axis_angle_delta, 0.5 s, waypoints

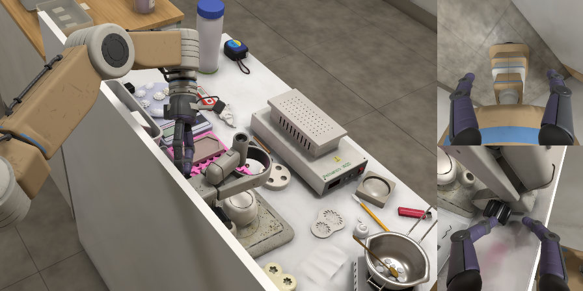R 328 -501 206, -77 -20 -60, -63 12 77, 43, tips 0 -30 143, 0 30 149. L 283 -21 261, 0 0 -100, 0 -100 0, 126, tips 0 75 146, 0 -74 147. Camera -405 -643 1010, 71 7 -70, 17 -98 7

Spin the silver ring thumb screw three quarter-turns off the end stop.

right position: 1.7 0.5 0.1; rotation: 0.68 0.25 0.69 11.0; gripper: 6.1; thumb: 0.0 -0.9 0.3; index: 0.0 0.8 -0.2
left position: 0.0 0.0 0.0
